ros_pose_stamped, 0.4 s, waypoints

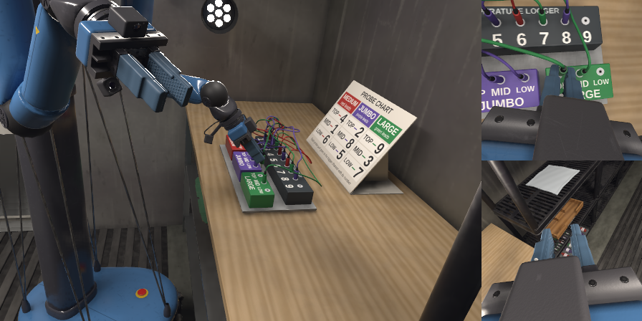R 523 -353 454, 89 -28 -37, -30 -95 0, 27. L 459 222 119, 60 22 -77, 35 -93 1, 10. Base. Camera 752 -704 581, -32 84 -44, 91 40 10
right_pose: {position: {x: 0.5233, y: -0.3526, z: 0.4539}, orientation: {x: 0.817, y: -0.123, z: 0.556, w: 0.086}}
right_gripper: {position: 0.0271}
left_pose: {position: {x: 0.4589, y: 0.2223, z: 0.1191}, orientation: {x: -0.924, y: -0.171, z: -0.337, w: 0.058}}
left_gripper: {position: 0.0101}
base: {forward: 0.0000, left: 0.0000, turn_left: 0.000}

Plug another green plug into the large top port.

right_pose: {position: {x: 0.5234, y: -0.3528, z: 0.4537}, orientation: {x: 0.817, y: -0.123, z: 0.556, w: 0.086}}
left_pose: {position: {x: 0.4582, y: 0.2231, z: 0.0998}, orientation: {x: -0.924, y: -0.170, z: -0.337, w: 0.058}}
left_gripper: {position: 0.0005}
base: {forward: 0.0001, left: -0.0001, turn_left: 0.000}
